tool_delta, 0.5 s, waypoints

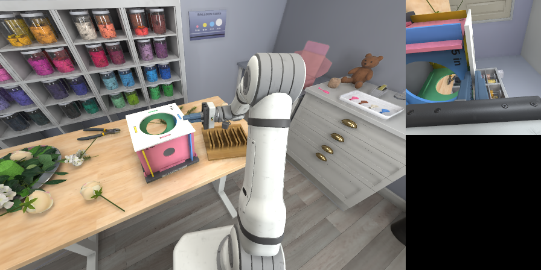R -71 388 509, -97 0 -24, 0 -100 0, 5. Camera 580, 0 69 73, 100 0 0

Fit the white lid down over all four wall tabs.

R499490500506500500495
